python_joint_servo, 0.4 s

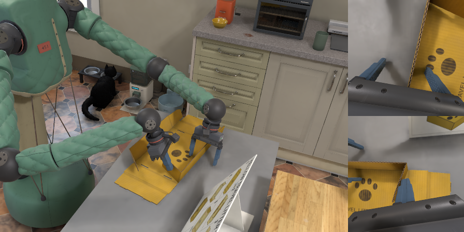R joints 56 42 -49 97 -128 86 33, 904 -276 64, 42 5 -91, 14 -99 1, 0. L joints 68 5 -57 55 -112 88 -55, 981 -113 18, -1 -31 -95, -99 12 -3, 99. Torso joints 590. Camera 1305 -1240 1010, -31 76 -57, 91 42 6
right.servo_j([0.974, 0.737, -0.864, 1.701, -2.238, 1.510, 0.568])
right.gripper.move(0.000)
left.servo_j([1.187, 0.082, -0.997, 0.969, -1.960, 1.541, -0.960])
left.gripper.move(0.099)
torso.move(0.590)

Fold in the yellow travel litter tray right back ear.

right.servo_j([0.944, 0.739, -0.878, 1.818, -2.242, 1.606, 0.714])
left.servo_j([1.174, 0.089, -1.004, 0.990, -1.978, 1.514, -0.953])
left.gripper.move(0.100)
